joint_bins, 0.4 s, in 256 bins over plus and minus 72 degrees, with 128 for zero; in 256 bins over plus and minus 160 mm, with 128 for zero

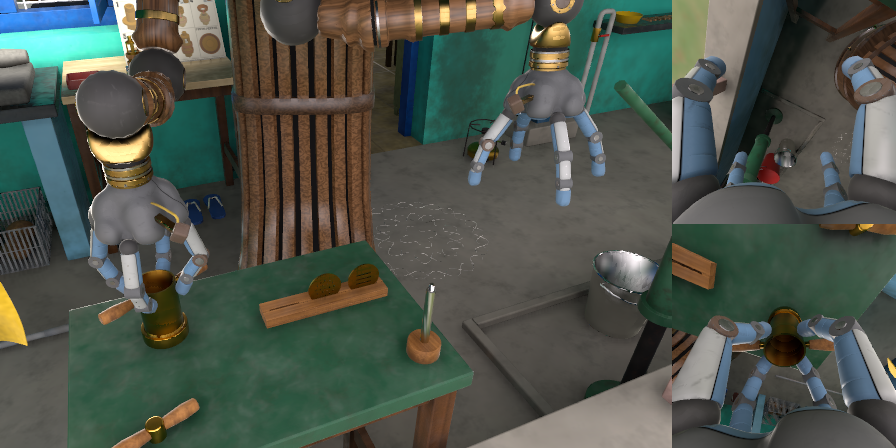R joints 21 15 -28 95 8 -108 100, 635 -218 101, 0 0 -100, -1 -100 0, 58, tips 0 -38 179, 40 -1 179, 0 39 179, -38 0 179. L joints -51 53 113 130 -41 -94 7, 447 419 184, 13 6 -99, 1 -100 -6, 195, tips 0 110 179, 110 0 179, 0 -110 179, -110 0 179. Torso joints 498. Base. Camera 1266 27 609, -84 4 -54, 4 100 1

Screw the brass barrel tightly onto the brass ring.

128 130 128 132 129 122 124 97 128 121 128 135 128 128 128 135 128 120 128 128 128 128 128 128 128 128 128 255 128 128 128 128 128 128 128 128 128 128 128 128 128 128 128 128
